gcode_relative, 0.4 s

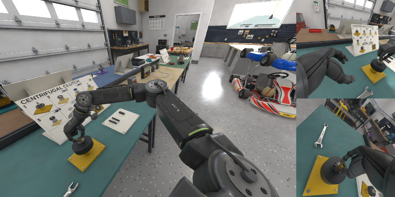R 550 -5 131, 0 -1 -100, 4 100 -1, 2, tips 11 29 103, 22 50 105, 6 36 59, -8 34 53, -18 33 48. L 433 232 202, 19 -72 -67, -97 -26 0, 46, tips 13 -10 105, 20 -68 105, 5 -69 106, -8 -33 55, -18 -33 50. Base. Camera 121 -57 540, 63 -56 -54, -66 -75 0

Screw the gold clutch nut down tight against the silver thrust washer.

T1 G91 G1 X-1.2 Y0.2 Z-0.1 A0.0 B-0.1 C-39.1 S0.0
T1 M100 (thumb) 1.6 -6.4 2.7
T1 M100 (index) -1.6 5.8 3.2
T1 M100 (middle) 0.0 0.1 -3.0
T1 M100 (ring) 0.1 -0.1 -2.4
T1 M100 (little) 0.6 0.0 -2.3
T2 G91 G1 X0.0 Y0.0 Z0.0 A0.0 B0.0 C0.0 S45.8
